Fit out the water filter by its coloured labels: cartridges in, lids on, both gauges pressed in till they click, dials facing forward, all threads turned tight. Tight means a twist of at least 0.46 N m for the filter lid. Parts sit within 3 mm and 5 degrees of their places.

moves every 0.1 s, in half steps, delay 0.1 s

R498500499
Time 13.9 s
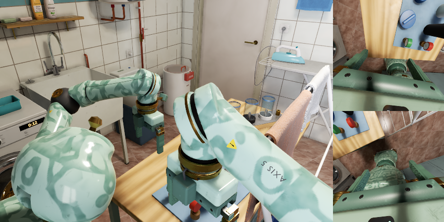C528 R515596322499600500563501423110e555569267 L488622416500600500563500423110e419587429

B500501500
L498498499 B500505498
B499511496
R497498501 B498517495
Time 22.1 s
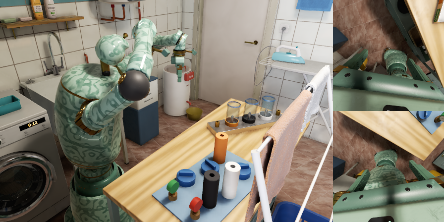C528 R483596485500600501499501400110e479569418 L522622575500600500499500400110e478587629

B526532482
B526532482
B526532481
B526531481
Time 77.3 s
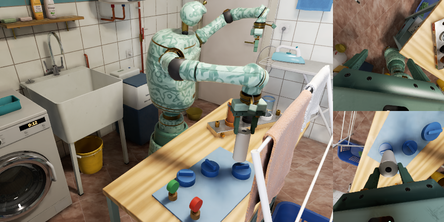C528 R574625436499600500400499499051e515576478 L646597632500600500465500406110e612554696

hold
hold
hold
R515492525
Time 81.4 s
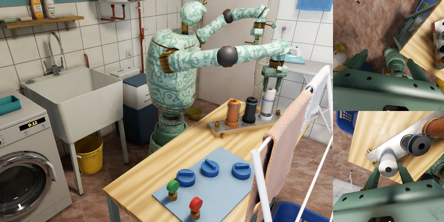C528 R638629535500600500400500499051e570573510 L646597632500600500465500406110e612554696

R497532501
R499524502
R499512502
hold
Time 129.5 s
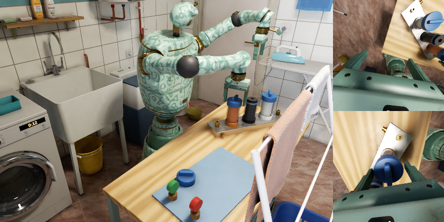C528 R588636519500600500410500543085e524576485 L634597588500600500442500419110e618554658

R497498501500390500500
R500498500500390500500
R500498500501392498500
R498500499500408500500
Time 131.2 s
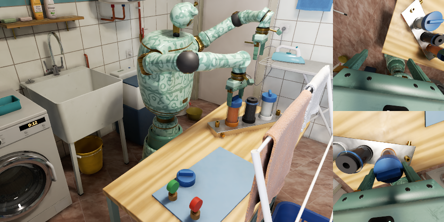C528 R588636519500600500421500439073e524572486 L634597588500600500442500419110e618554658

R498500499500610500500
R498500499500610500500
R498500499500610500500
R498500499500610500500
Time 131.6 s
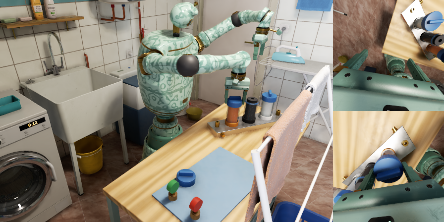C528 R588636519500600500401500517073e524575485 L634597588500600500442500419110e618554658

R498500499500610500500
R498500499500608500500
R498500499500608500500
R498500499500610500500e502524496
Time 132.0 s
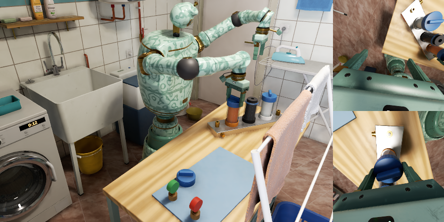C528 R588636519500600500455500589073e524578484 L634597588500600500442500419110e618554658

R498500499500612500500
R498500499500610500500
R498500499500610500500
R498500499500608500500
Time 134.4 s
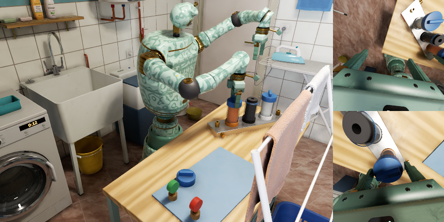C528 R588636518500600500496500400085e527601485 L634597587500600500442500419110e618554658

R500500500500454500500
R500498500500412500500
R499498502498394499500
R499498502498392499500
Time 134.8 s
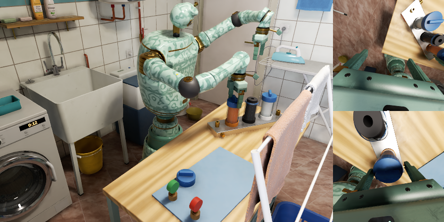C528 R588636518500600500520500402085e526598484 L634597588500600500442500419110e618554658

R498498499500390500500
R498498499500390500500
R499500502500392500500
R499500502500392500500e498482499
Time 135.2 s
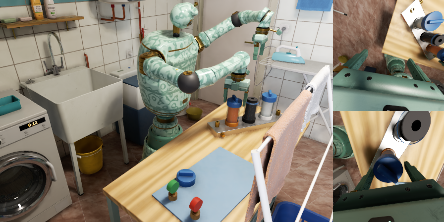C528 R588636518500600500591500459085e525592483 L634597588500600500442500419110e618554658

R499498502500390500500
R500498500498390499500
R498498499500390500500
R497498501500392500500
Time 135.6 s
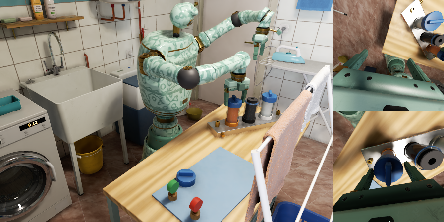C528 R588636519500600500592500540085e525587483 L634597588500600500442500419110e618554658

R500498500500392500500
R500500500500392500500
R499500502501392498500
R497498501501392498500
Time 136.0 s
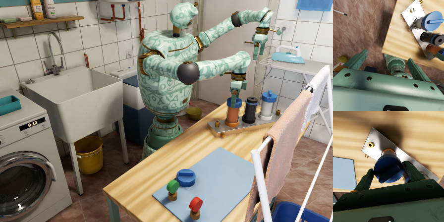C528 R588636519500600500533500595085e525582484 L634597588500600500442500419110e618554658

R498498499500390500500
R500498500500390500500
R499500502500390500500
R499500502500390500500
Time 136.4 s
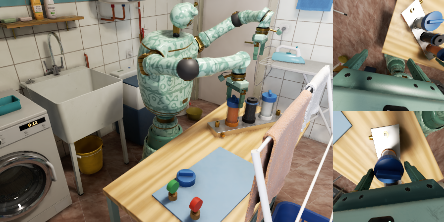C528 R588636518500600500461500592085e524578484 L634597588500600500442500419110e618554658

R499498502500390500500
R498498499500392500500
R498498499500392500500
R497500501500390500500
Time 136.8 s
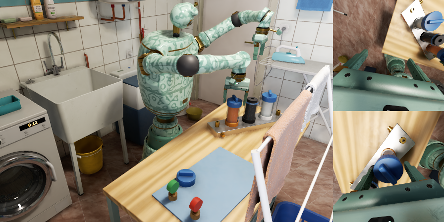C528 R588636519500600500403500523085e524574485 L634597588500600500442500419110e618554658

R500498500500390500500e501494503
R500498500500396500500
R499500502500422500500
R497500501500454500500
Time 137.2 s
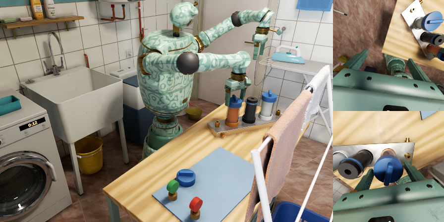C528 R588636519500600500417500445085e524572486 L634597588500600500442500419110e618553658

R500498500500478500500
hold
hold
R497500501500500500480
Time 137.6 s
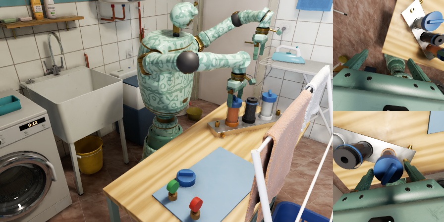C528 R588636519500600500431500428085e524572486 L634597588500600500442500419110e618554658

hold
hold
hold
R498498499500510500500
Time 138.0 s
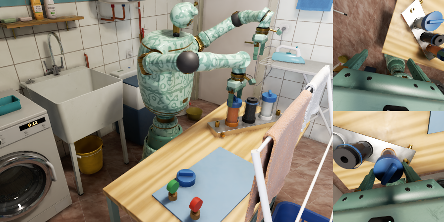C528 R588636519500600500431500428072e524572486 L634597588500600500442500419110e618554658

R498498499500548500500
R498498499500588500500
R498498499500606500500
R498498499500610500500
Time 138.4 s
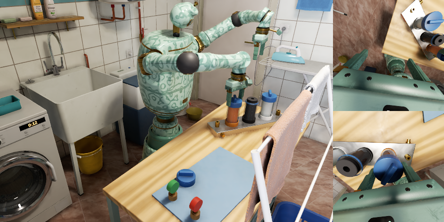C528 R588636519500600500411500455072e524573485 L634597588500600500442500419110e618554658

R498498499500612500500
R498498499500612500500
R498498499500612500500
R498498499500610500500
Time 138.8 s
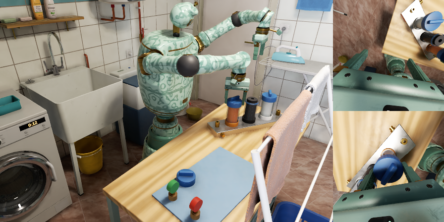C528 R588636519500600500404500526072e524575485 L634597588500600500442500419110e618554658

R498498499500610500500
R498498499500610500500
R498498499500610500500e502522496
R498498499500610500500
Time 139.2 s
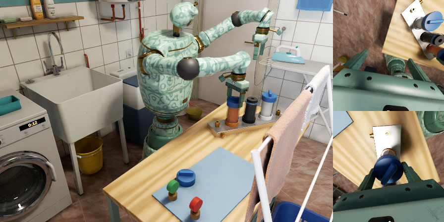C528 R588636519500600500464500593072e524579484 L634597588500600500442500419110e618554658

R498498499500610500500
R498498499500610500500
R497498501500610500500
R497498501500610500500
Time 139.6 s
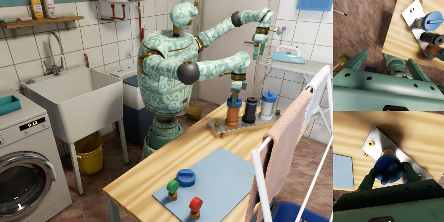C528 R588637519500600500536500593072e525583484 L634597588500600500442500419110e618554658

R497498501500610500500
R497498501500608500500
R497498501500608500500
R498498499500610500500e502530501
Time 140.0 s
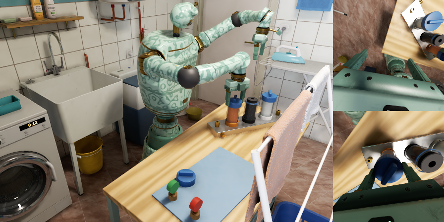C528 R588637519500600500593500536072e525587483 L634597588500600500442500419110e618554658

R500498500500610500500
R500498500500608500500
R500498500501608498500
R500498500501610498500
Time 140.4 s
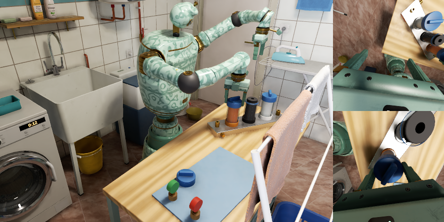C528 R588637519500600500584500446072e526593484 L634597588500600500442500419110e618553658

R500498500501610498500
R500498500501604498500
R500498500501576498500
R500496500501546498500
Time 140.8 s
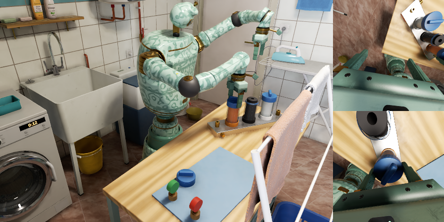C528 R588637519500600500518500402072e526599485 L634597588500600500442500419110e618554658

R500496500501522498500
hold
hold
R501496498501498498513
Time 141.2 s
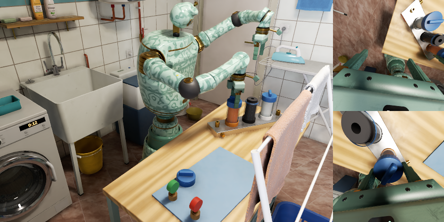C528 R588637519500600500496500400072e527600485 L634597588500600500442500419110e618554658

hold
hold
R499500502500500500500
R498500504500492500500
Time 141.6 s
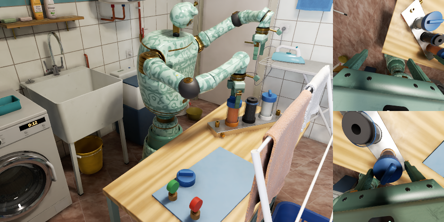C528 R588636518500600500496500400085e527600485 L634597587500600500442500419110e618553658

R499500502500456500500
R498500499500418500500
R497498501500400500500
R499498502500398500500
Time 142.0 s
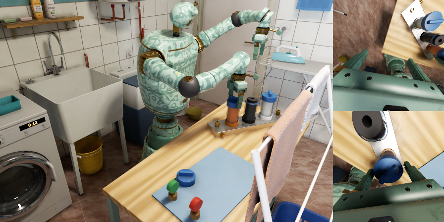C528 R588637519500600500519500402085e526598484 L634597588500600500442500419110e618554658

R500500500500398500500
R498500499500398500500
R497498501498398499500e495484496
R499498502498398499500
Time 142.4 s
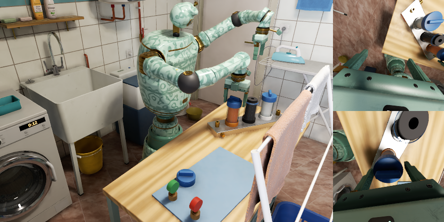C528 R588637519500600500587500452085e525592484 L634597588500600500442500419110e618554658

R500498500500398500500
R500498500500398500500
R497498501500398500500
R497498501500396500500
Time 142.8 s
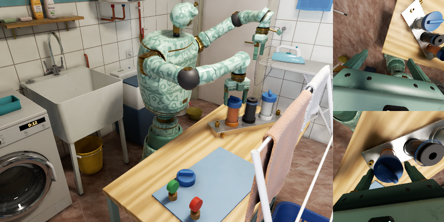C528 R588637518500600500596500527085e525588483 L634597588500600500442500419110e618554658

R499500502500396500500
R499500502500398500500
R500498500500398500500
R500498500500398500500
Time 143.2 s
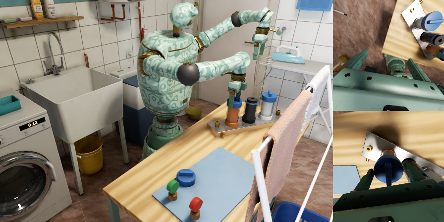C528 R588637519500600500549500587085e525583484 L634597588500600500442500419110e618554658

R497498501500398500500
R497500501500398500500
R500498500500398500500
R500498500500398500500
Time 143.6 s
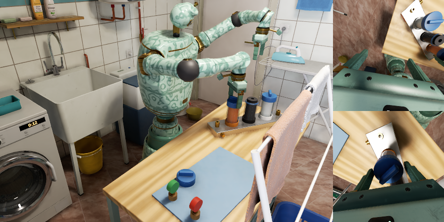C528 R588637519500600500474500596085e524579484 L634597588500600500442500419110e618554658

R498500499500398500500
R497500501500398500500
R499498502500396500500
R499498502500398500500
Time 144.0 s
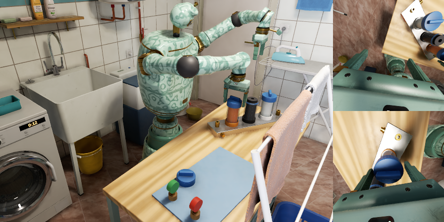C528 R588637518500600500418500558085e524576485 L634597588500600500442500419110e618554658

R498500499500398500500
R500498500500404500500
R500498500500426500500
R499498502502454501500
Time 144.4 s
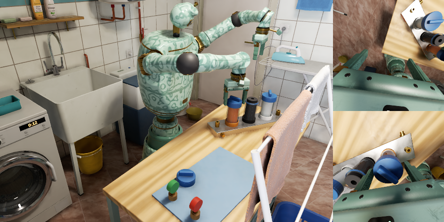C528 R588637519500600500403500476085e524573485 L634597588500600500442500419110e618554658

R498500499500480500500
R498500499500494500500
hold
R499498502500500500479
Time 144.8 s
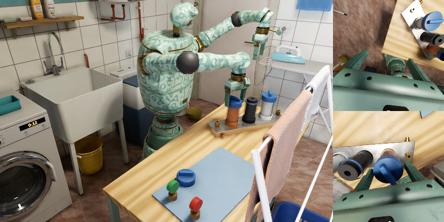C528 R588637519500600500411500455085e524572486 L634597588500600500442500419110e618554658

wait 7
R496498500
hold
hold
hold
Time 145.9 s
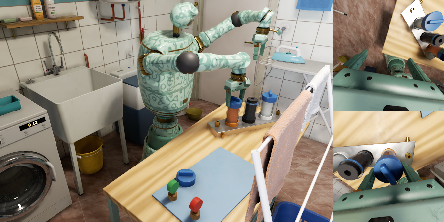C528 R588637519500600500411500455073e524572486 L634597588500600500442500419110e618554658

R496498500500546500500e502514496
R496498500500590500500
R496498500500604500500
R497498501500606500500
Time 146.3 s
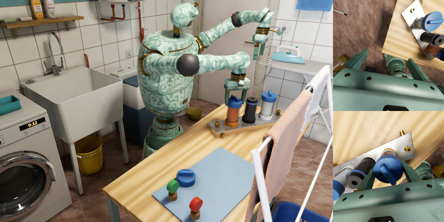C528 R588637519500600500401500487073e524574485 L634597588500600500442500419110e618554658

R497498501500608500500
R497498501500606500500
R496498500500606500500
R496498500502606501500
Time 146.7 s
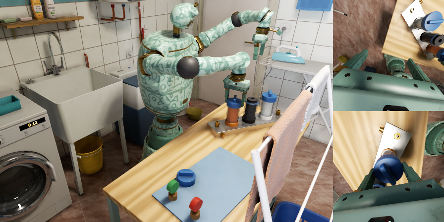C528 R588637519500600500421500562073e524577484 L634597588500600500442500419110e618554658

R497498501502606501500
R497498501502606501500
R497498501500606500500
R497498501500608500500
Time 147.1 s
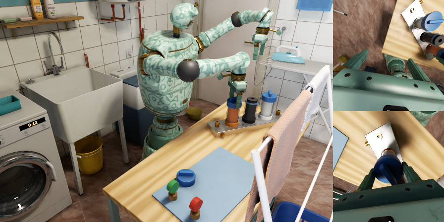C528 R588637519500600500498500600073e525580484 L634597588500600500442500419110e618554658

R497498501500608500500
R497498501501606498500
R497498501501606498500
R497498501501606498500e499528497
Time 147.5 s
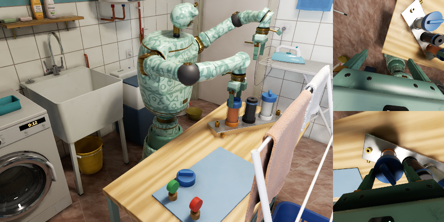C528 R588637519500600500571500570073e525584483 L634597588500600500442500419110e618554658

R498498499501606498500
R498498499501606498500
R498498499501604498500
R498498499501604498500
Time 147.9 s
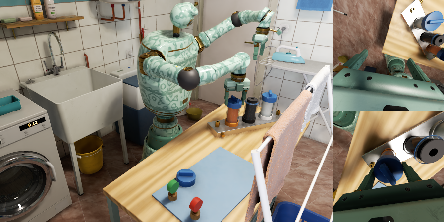C528 R588637519500600500600500508073e525589483 L634597588500600500442500419110e618554658

R498498499501606498500
R498498499501602498500
R498498499501588498500
R498496499501570498500
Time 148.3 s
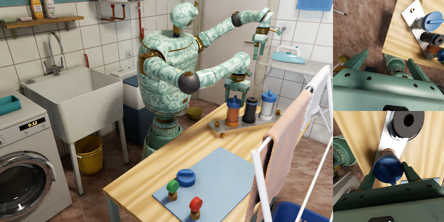C528 R588637519499600500570501429073e526594484 L634597588500600500442500419110e618554658

R498496499501552498500
R498496499499536497500
R498496499498522499500
hold
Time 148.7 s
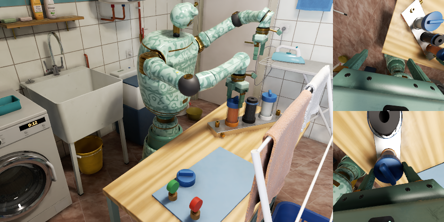C528 R588637519500600500544501410073e526596484 L634597588500600500442500419110e618554658

hold
R498496499498508499514
hold
hold
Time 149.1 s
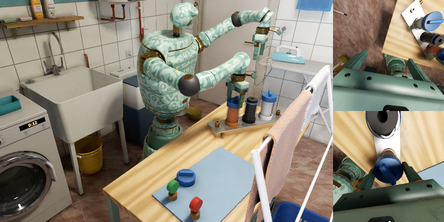C528 R588637519500600500542500409087e526596484 L634597588500600500442500419110e618554658

hold
hold
R497500501500500500500
R497500501
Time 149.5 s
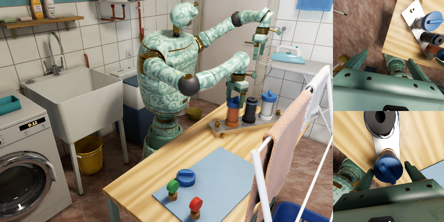C528 R588637519500600500540500408087e526596484 L634597588500600500442500419110e618554658

hold
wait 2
R500470500
R495444496500498500500
R479446474500488500500
